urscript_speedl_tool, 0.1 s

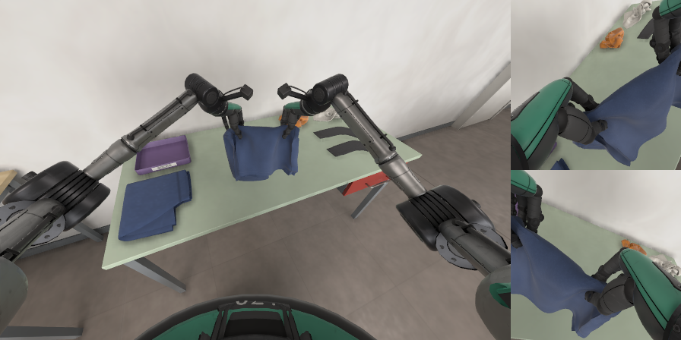R 99 342 506, -21 98 -1, -17 -3 98, 3, tips 16 32 124, 21 49 125, 7 51 124, -12 44 120, -27 78 110. L -54 346 510, 20 98 -1, -18 2 -98, 4, tips 18 -32 124, 22 -51 126, 7 -51 124, -12 -46 121, -27 -49 109. Base. Head 0 46. Camera 1459, 0 73 69, 100 0 0

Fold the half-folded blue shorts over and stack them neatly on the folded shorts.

speedl(in_tool([0.000, 0.000, 0.000, 0.00, 0.00, 0.00]), a=5) # right
rq_move(255) # right
set_thumb([0.000, 0.000, 0.000]) # right
set_index([0.000, 0.000, 0.000]) # right
set_middle([0.000, 0.000, 0.000]) # right
set_ring([0.000, 0.000, 0.000]) # right
set_little([0.000, 0.000, 0.000]) # right
speedl(in_tool([0.000, 0.000, 0.000, 0.00, 0.00, 0.00]), a=5) # left
rq_move(255) # left
set_thumb([0.000, 0.000, 0.000]) # left
set_index([0.000, 0.000, 0.000]) # left
set_middle([0.000, 0.000, 0.000]) # left
set_ring([0.000, 0.000, 0.000]) # left
set_little([0.000, 0.000, 0.000]) # left
set_base([-0.090, 0.233, -0.20])
set_head([0.00, 0.00])
